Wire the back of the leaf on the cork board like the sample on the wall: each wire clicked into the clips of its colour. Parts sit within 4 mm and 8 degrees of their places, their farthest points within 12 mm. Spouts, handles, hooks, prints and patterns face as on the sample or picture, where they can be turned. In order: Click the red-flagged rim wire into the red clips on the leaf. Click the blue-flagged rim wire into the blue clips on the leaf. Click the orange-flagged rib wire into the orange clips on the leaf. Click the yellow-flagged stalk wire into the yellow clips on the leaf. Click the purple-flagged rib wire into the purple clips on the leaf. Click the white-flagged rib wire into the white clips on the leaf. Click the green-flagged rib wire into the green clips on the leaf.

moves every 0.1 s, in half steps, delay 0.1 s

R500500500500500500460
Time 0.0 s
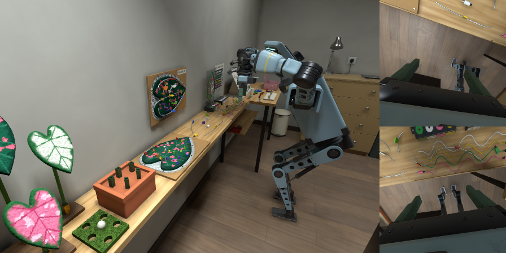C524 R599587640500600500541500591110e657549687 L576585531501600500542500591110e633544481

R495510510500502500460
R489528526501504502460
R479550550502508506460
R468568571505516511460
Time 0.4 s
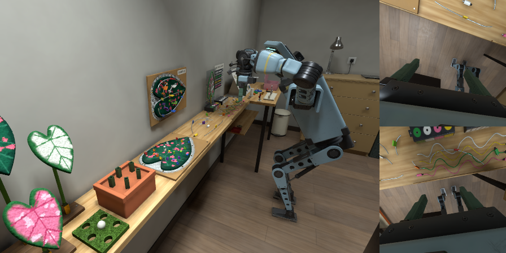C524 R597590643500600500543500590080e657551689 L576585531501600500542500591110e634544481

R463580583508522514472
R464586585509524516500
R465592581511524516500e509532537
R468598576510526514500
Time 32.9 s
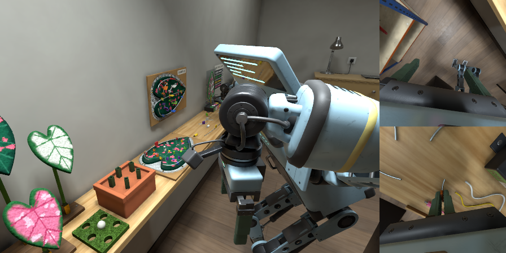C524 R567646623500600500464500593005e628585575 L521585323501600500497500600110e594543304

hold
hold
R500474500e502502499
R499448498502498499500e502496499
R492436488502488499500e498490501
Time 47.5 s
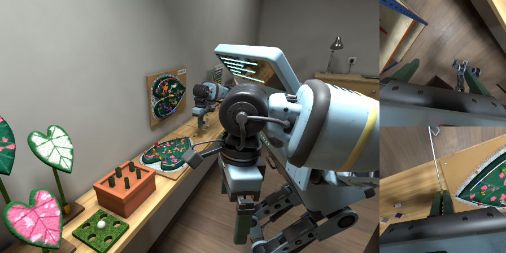C524 R515627519500600500452500413004e566589576 L521585323501600500497500600110e594543304

R451498429499430502500
R449500429500430500500
R447502432500428500500
R445500432499428502500
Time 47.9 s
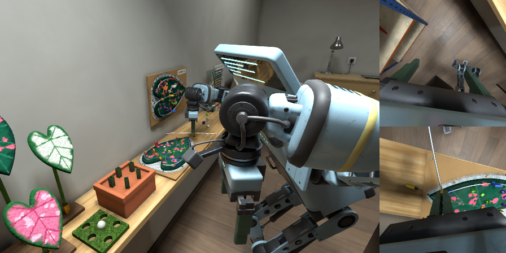C524 R504627503501600500503500400004e548589567 L521585323501600500497500600110e594543304

R444500435499430502500
R443500437501430502500
R439500438500428500500e444494437
R437500441500428500500e451492437
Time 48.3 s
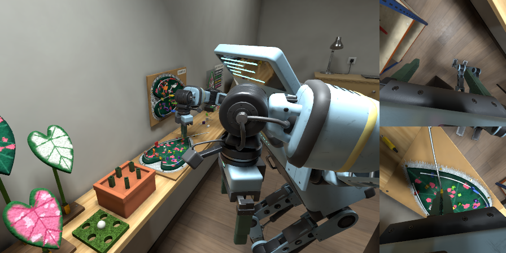C524 R491627489500600500555500416004e534589554 L521585323501600500497500600110e594543304

R437502445501432502500
R440506451501444502500
R447510459499460502500
R466516474499480502500
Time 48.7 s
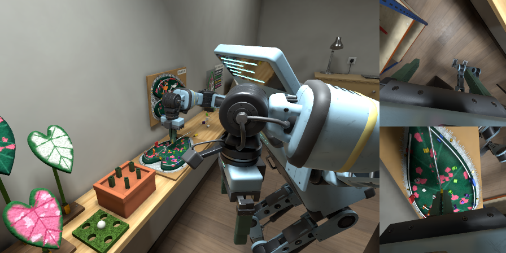C524 R478628477501600500586499450004e523588539 L521585323501600500497500600110e594543305

R485520490500494500500
R496518499500498500500
R498512501
R500506500
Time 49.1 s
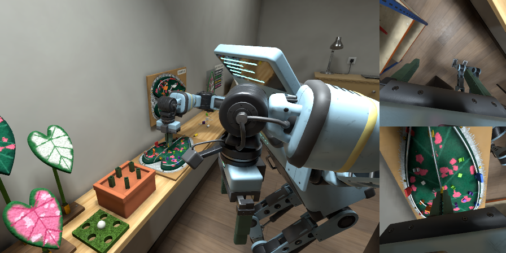C524 R474631474500600500589500455004e521590535 L521585323501600500497500600110e594543304

hold
R500502500
hold
hold
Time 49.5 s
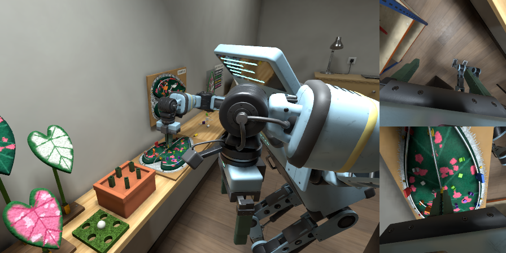C524 R474632474500600500589500455004e521591535 L521585323501600500497500600110e594543304

hold
R500504500
R501512502500502500500
R501516502
R500518500
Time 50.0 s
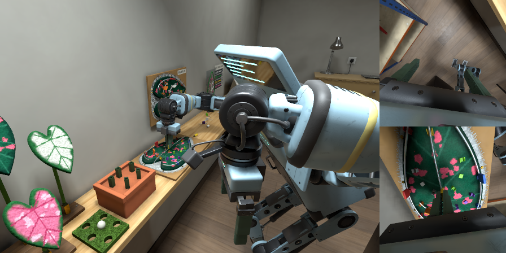C524 R474634475500600500589500454004e521591535 L521585323501600500497500600110e594543304

R500518500
R500516500
R498516501
R500520500
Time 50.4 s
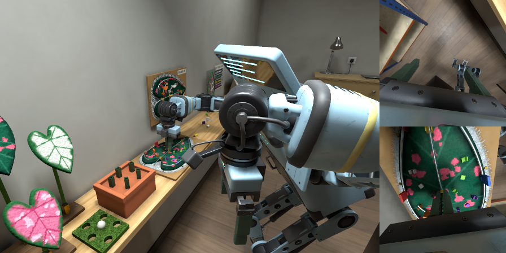C524 R474637475500600500589500454004e521593535 L521585323501600500497500600110e594543304

R500528500
R500534500
R501540502
R501544502
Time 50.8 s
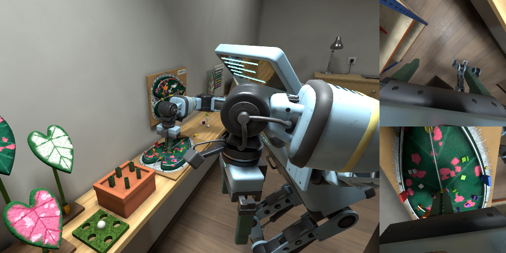C524 R474638475499600500589500454004e521593535 L521585323500600500497500600110e594543304

hold
R501544502501500498500
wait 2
R500530500
R500516500
R500504500
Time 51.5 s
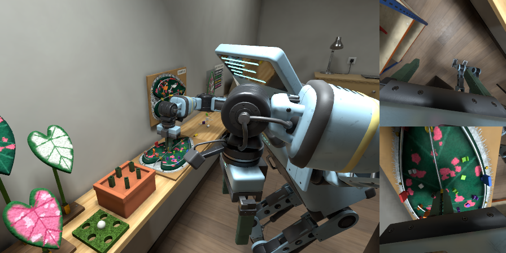C524 R474638475499600499589501454004e521593535 L521585323500600500497500600110e594544304

R500496500
R500494500
hold
hold
R500496500502500499510
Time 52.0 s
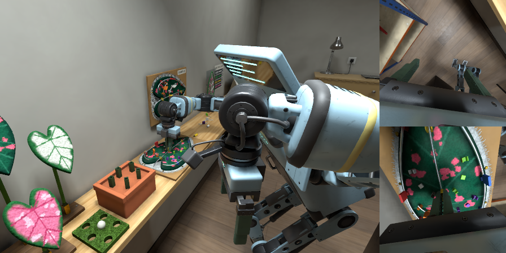C524 R474638475500600499589500454004e521593535 L521585323501600500497500600110e594544304

R500498500
hold
R500496500
R502478501
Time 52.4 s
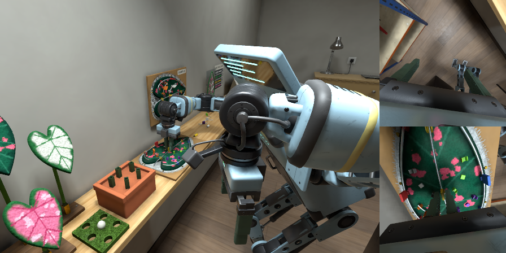C524 R474637474500600500589500454014e521593535 L521585323500600500497500600110e594543304

R507462502500500500508
R522458512500504500500
R543462525500508500500
R570472540500512500500e537488562
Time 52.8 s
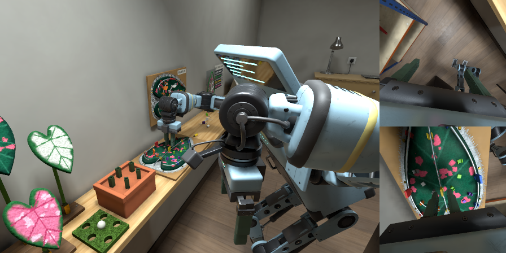C524 R476630476500600500588500453022e522590537 L521585323501600500497500600110e594543304

R592482553498516501500e551488577
R601492563498518501500
R601496569498520501500
R598502574498520499500
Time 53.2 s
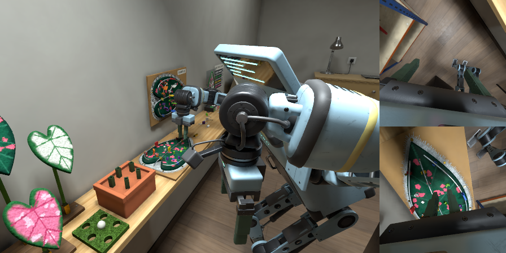C524 R494626487498600499583501444022e533588553 L521585323500600500497500600110e594543304

R595500577498520499500
R591500584500520500500
R582500591500520500500
R574500598498520501500
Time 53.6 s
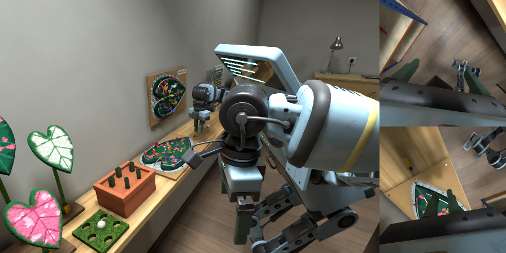C524 R515625504497600498573501432022e553589570 L521585323501600500497500600110e594543304

R565500602498518501500
R552500610498518501500
R539500616500520500500
R523498618500520500500e610502508
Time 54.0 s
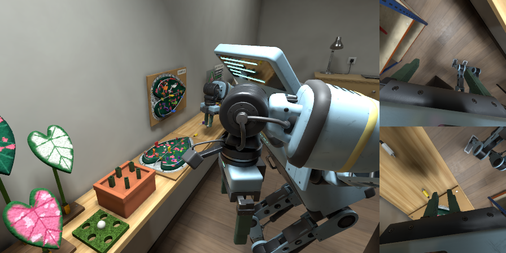C524 R528625523496600498564501423022e584589581 L521585323501600500497500600110e594543304

R511500620500520500500e592506501
R499500621499520502500e565506496
R489500622501520502500
R478506619501518502500
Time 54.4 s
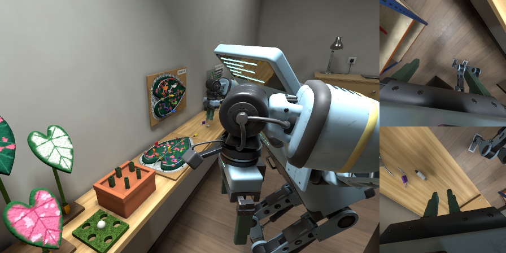C524 R532625552494600497550500413022e605590581 L521585323501600500497500600110e594544304

R470516613501518502500
R471528589501514502500
R478538562502510499500
R485540534
